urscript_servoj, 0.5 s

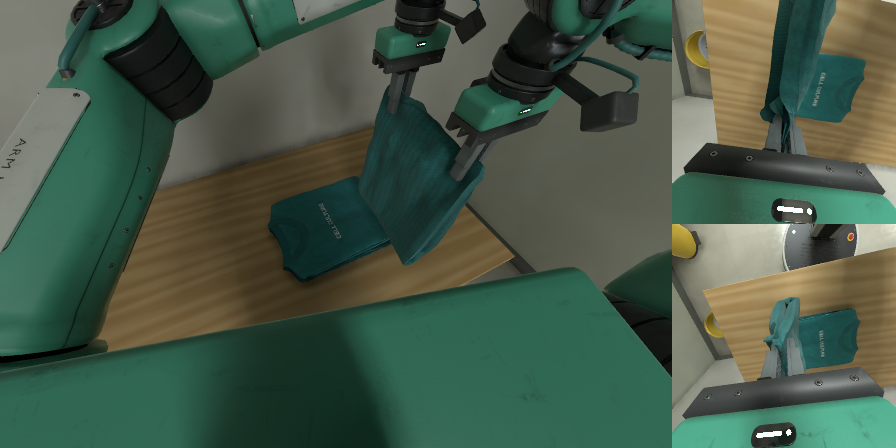R joints 136 63 -104 136 -56 95 58, 344 -255 385, -1 0 -100, -25 97 0, 9. L joints 105 -13 -81 64 101 -101 -87, 536 -211 385, 0 0 -100, -24 97 0, 8. Torso joints 655. Base. Head -10 57. Camera 124 -15 632, 53 -9 -84, -18 -98 0
servoj([2.3689, 1.1019, -1.8069, 2.3780, -0.9786, 1.6528, 1.0105]) # right
rq_move(234) # right
servoj([1.8405, -0.2225, -1.4209, 1.1110, 1.7688, -1.7654, -1.5256]) # left
rq_move(237) # left
set_torso([0.655])
set_base([0.000, 0.000, 0.0000])
set_head([-0.1762, 0.9963])

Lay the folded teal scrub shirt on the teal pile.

servoj([2.3405, 1.0417, -1.8232, 2.3235, -1.0405, 1.6779, 1.0081]) # right
rq_move(242) # right
servoj([1.8188, -0.2019, -1.4066, 1.0811, 1.7337, -1.7145, -1.5968]) # left
rq_move(245) # left
set_base([0.000, 0.000, -0.0001])
set_head([-0.1737, 0.9963])
